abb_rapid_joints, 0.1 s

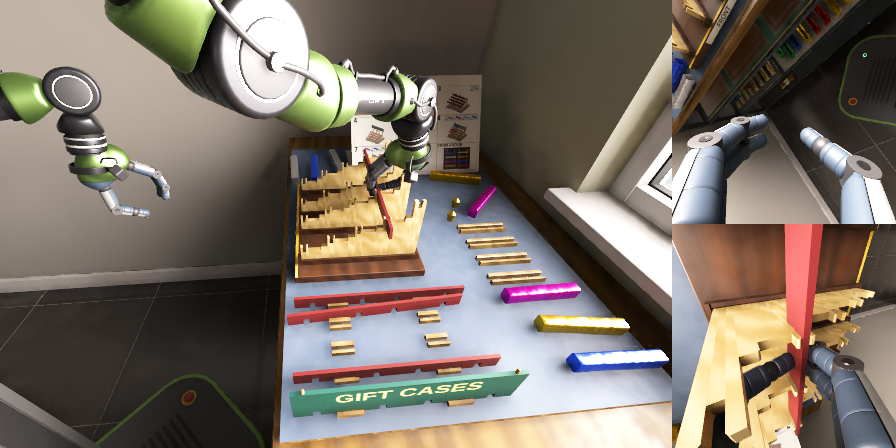R joints 3 35 42 -3 -55 -132, 680 -198 124, -9 44 -90, -69 62 37, 0, tips 0 3 138, 12 16 148, -12 17 149. L joints -15 -28 119 10 -104 15, 302 142 135, 42 -11 -90, -91 -2 -42, 36, tips 0 27 146, 12 -26 147, -12 -26 147. Torso joints 844. Base. Camera 137 -508 523, 60 49 -64, 64 -77 1
T_ROB_R: MoveAbsJ [3.2,35.5,41.7,-3.2,-55.2,-131.8], vmax, fine, tool0;
T_ROB_R: g_MoveTo 0.0;
T_ROB_R: Set_thumb [0.0,3.2,138.1];
T_ROB_R: Set_index [11.5,16.2,148.2];
T_ROB_R: Set_middle [-11.5,17.1,148.6];
T_ROB_L: MoveAbsJ [-15.4,-28.0,119.1,9.8,-104.1,14.5], vmax, fine, tool0;
T_ROB_L: g_MoveTo 35.5;
T_ROB_L: Set_thumb [0.0,27.1,145.9];
T_ROB_L: Set_index [11.5,-25.6,146.7];
T_ROB_L: Set_middle [-11.5,-25.6,146.7];
Set_torso [844.1];
Set_base [0.0,0.0,0.0];

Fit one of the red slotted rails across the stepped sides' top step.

T_ROB_R: MoveAbsJ [3.4,36.1,39.8,-2.6,-54.2,-131.6], vmax, fine, tool0;
T_ROB_R: Set_thumb [0.0,22.9,125.3];
T_ROB_R: Set_index [11.5,-17.6,131.0];
T_ROB_R: Set_middle [-11.5,-16.9,130.6];
T_ROB_L: MoveAbsJ [-15.4,-27.8,119.1,9.9,-104.4,14.5], vmax, fine, tool0;
T_ROB_L: g_MoveTo 36.0;
T_ROB_L: Set_thumb [0.0,27.3,146.0];
T_ROB_L: Set_index [11.5,-25.9,146.8];
T_ROB_L: Set_middle [-11.5,-25.9,146.8];
Set_torso [843.2];
Set_base [0.0,0.1,0.0];
